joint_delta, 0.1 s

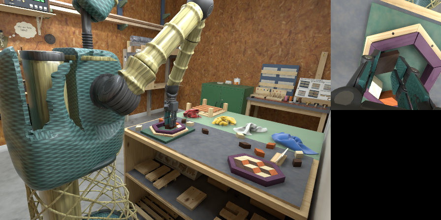R joints 140 11 29 130 -59 -32 70, 532 -69 104, 0 -1 -100, -5 100 -1, 34. Torso joints 596. Base. Camera -304 -841 508, 69 68 -27, 71 -70 4

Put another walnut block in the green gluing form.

R495493496499496508505494
